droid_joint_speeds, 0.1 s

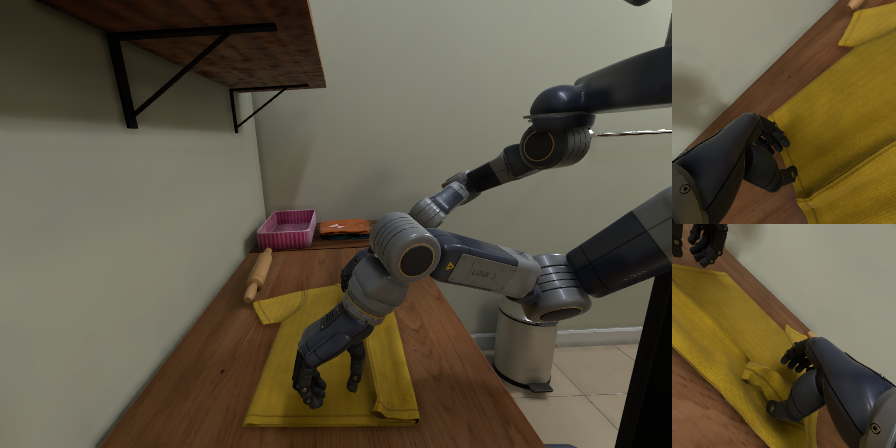R joints 61 63 -107 110 17 -48 57, 509 -144 34, 25 7 -97, 93 26 25, 60, tips 15 9 124, 21 84 125, 4 84 125, -12 84 122, -28 87 109. L joints -46 47 60 90 -31 -82 -21, 561 147 48, -9 0 -100, -100 1 9, 30, tips 15 -24 124, 21 -70 125, 4 -69 125, -12 -70 121, -28 -71 109. Torso joints 515. Base. Camera 521 521 394, 7 -96 -27, -100 -6 -5

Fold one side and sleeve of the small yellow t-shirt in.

[-0.18, 0.07, 0.08, -0.18, 0.09, 0.05, 0.02, 0.38, 0.000, 0.000, 0.000, 0.000, 0.000, 0.000, 0.000, 0.000, 0.000, 0.000, 0.000, 0.000, 0.000, 0.000, 0.000, 0.00, 0.00, 0.00, 0.00, 0.00, 0.01, 0.00, 0.68, 0.000, 0.000, 0.000, 0.000, 0.000, 0.000, 0.000, 0.000, 0.000, 0.000, 0.000, 0.000, 0.000, 0.000, 0.000, 0.002, 0.000, 0.000, 0.00]
